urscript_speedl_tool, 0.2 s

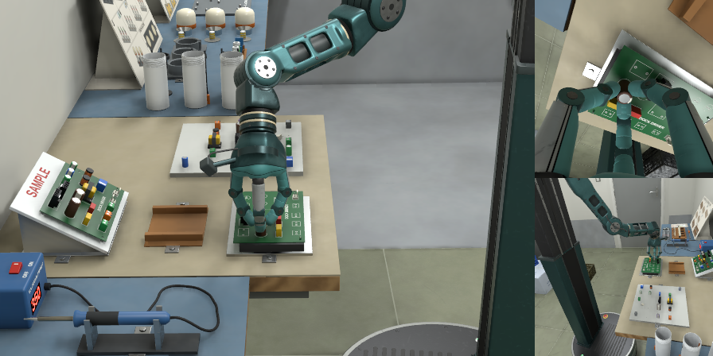R -27 708 1318, 0 100 0, 2 0 100, 13, tips 0 -14 153, 13 8 153, -14 8 153. Base. Camera 749, -1 43 90, 100 2 0

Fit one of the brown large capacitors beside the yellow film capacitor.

speedl(in_tool([0.000, 0.000, 0.003, 0.00, 0.00, 0.00]), a=5)
rq_move(231)
set_thumb([0.000, -0.026, 0.010])
set_index([0.031, 0.021, 0.015])
set_middle([-0.031, 0.016, 0.015])
set_base([0.000, 0.000, 0.00])
